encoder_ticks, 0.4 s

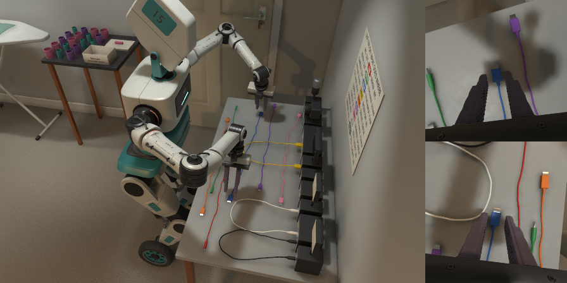R joints 96 38 -105 115 -94 95 -11, 388 -215 60, -2 -30 -95, -100 5 0, 30. L joints 109 58 -122 108 -98 83 -48, 442 373 59, 4 29 -96, 99 -13 0, 30. Torso joints 286. Base. Camera 538 -1108 1159, -18 72 -68, 97 22 -2
3138,2485,854,3360,979,3127,1925,30,3289,2704,656,3281,931,2991,1503,30,286,0,0,2048

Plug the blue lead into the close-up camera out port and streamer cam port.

3124,2481,848,3354,968,3118,1936,30,3277,2702,653,3278,923,2980,1507,30,286,0,0,2048
